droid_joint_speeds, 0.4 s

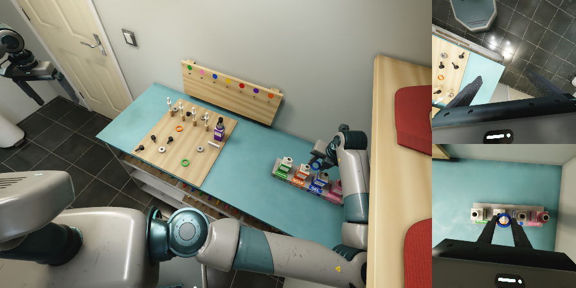R joints 101 112 -84 102 -97 93 27, 314 -776 182, 21 -15 -97, -61 -79 -1, 41. L joints 117 42 -102 86 -70 98 -136, 640 288 307, 0 0 -100, 0 100 0, 128. Torso joints 706. Base. Camera -26 -279 894, 56 -9 -82, -11 -99 4

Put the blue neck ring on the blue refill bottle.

[0.02, 0.08, -0.19, -0.23, -0.02, -0.24, -0.28, 0.76, 0.00, 0.00, 0.00, -0.01, 0.00, 0.00, -0.01, 0.00, -0.002, 0.000, 0.000, 0.000]
